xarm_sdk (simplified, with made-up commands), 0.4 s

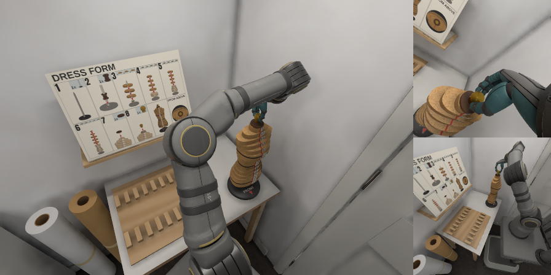R 265 -425 426, 0 0 -100, 83 -56 0, 21, tips 13 18 104, 20 52 105, 5 52 105. Base. Camera -2 99 830, 52 -52 -67, -71 -71 0
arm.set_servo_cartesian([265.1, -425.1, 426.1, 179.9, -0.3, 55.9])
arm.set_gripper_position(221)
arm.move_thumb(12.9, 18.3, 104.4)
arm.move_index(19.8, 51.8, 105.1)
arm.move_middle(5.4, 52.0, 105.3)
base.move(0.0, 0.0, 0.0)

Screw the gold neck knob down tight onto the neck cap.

arm.set_servo_cartesian([263.5, -426.9, 425.8, 179.9, -0.2, 5.2])
arm.set_gripper_position(64)
arm.move_thumb(14.2, 35.2, 100.4)
arm.move_index(18.6, 43.6, 102.3)
arm.move_middle(4.9, 43.2, 101.5)
base.move(0.0, -0.1, 0.0)
